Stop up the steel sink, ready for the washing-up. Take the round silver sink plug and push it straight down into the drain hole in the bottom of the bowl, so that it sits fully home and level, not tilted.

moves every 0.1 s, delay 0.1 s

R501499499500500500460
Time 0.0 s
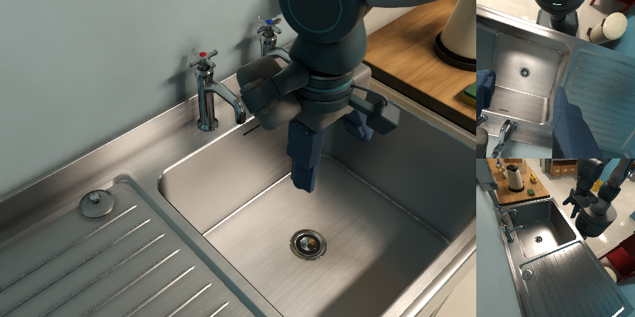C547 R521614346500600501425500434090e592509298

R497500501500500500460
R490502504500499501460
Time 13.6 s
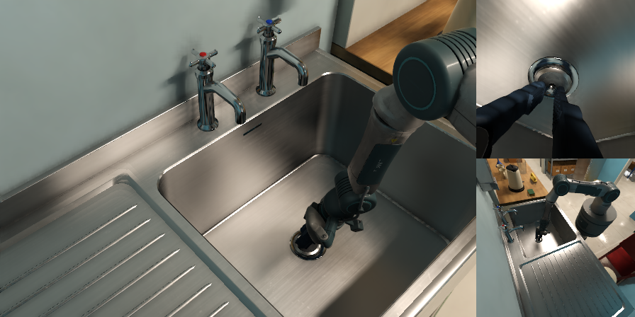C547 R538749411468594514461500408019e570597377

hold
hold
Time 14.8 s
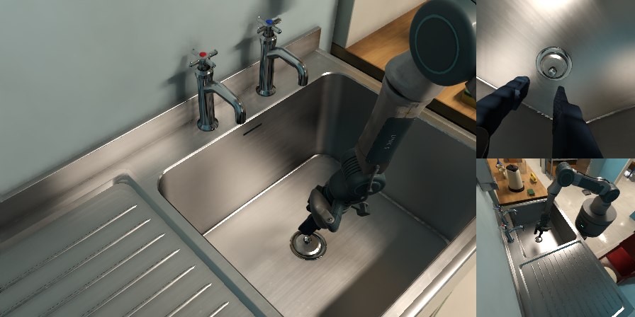C547 R539726409467594514462501408046e572573372

R511444493
R511444493
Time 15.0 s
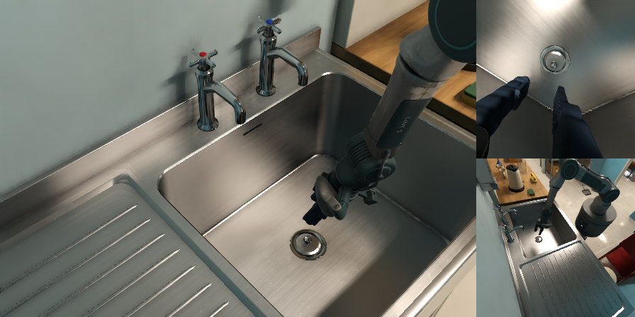C547 R540718408467593514462501408046e574567370

R511444493
R511444493
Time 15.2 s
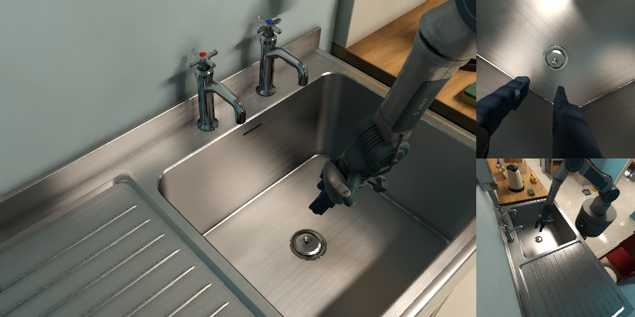C547 R543706408467593514462501408046e577557366

R511445493
R511451494
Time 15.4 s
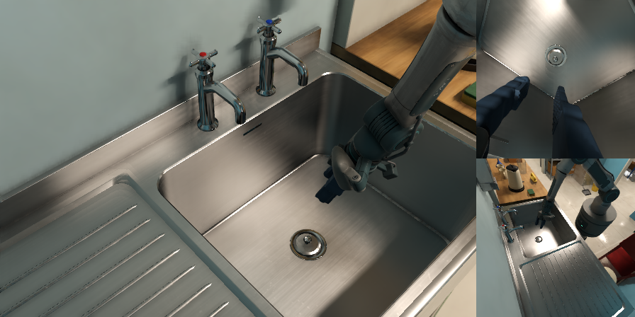C547 R545695406467593514462501408046e580548361

R509459495
R506470496499500500500
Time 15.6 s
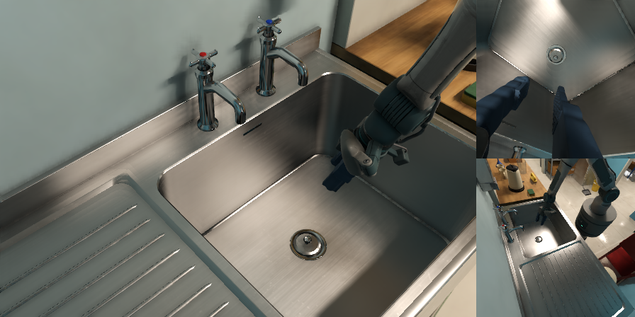C547 R548682405467594514462501408046e585537353

R504480497
R502490498
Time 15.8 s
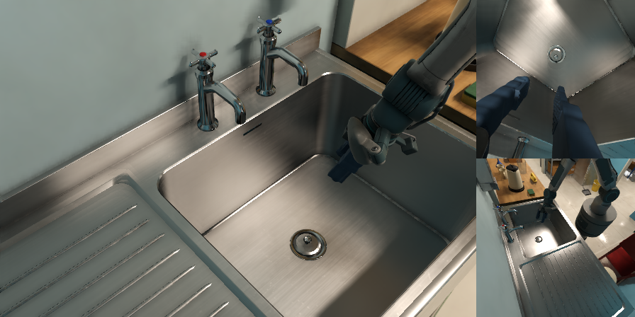C547 R548678405467594514462500408046e586535351

hold
hold
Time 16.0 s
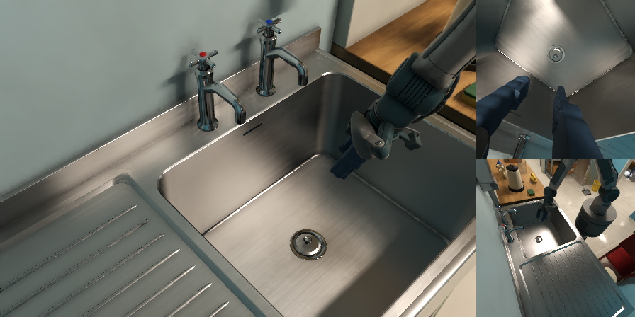C547 R549675405468594513462500408046e587534350

hold
hold
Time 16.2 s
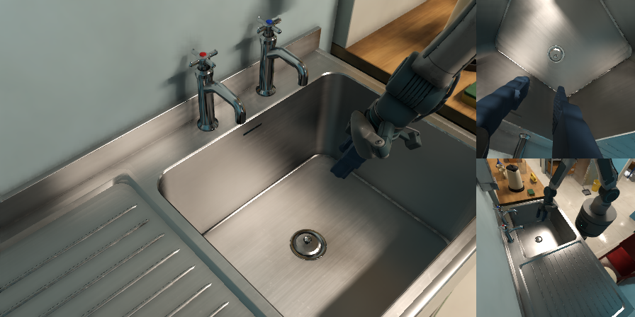C547 R549675405468594513462500408046e587534350

hold
hold
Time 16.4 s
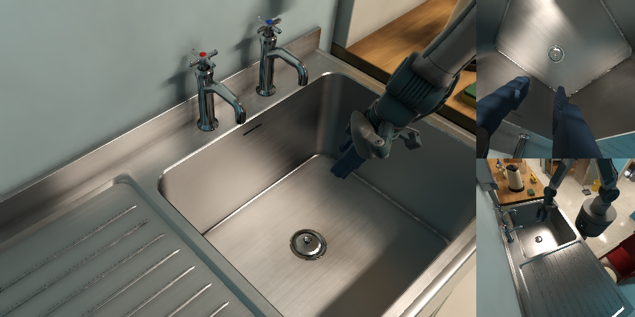C547 R549675405468594513462500408046e587534350

hold
hold
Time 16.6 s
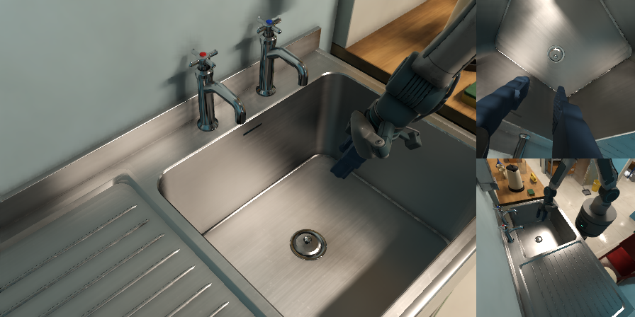C547 R549675405468594513462500408046e587534350

hold
hold
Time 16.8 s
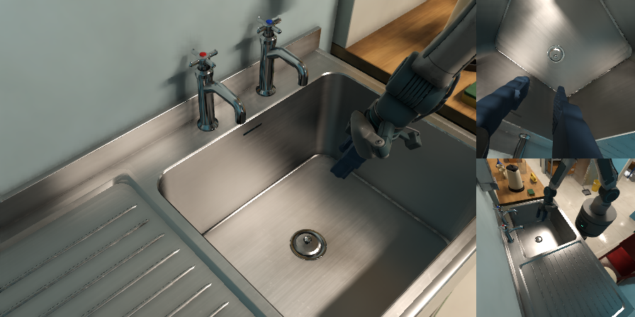C547 R549675405468594513462500408046e587534350

done
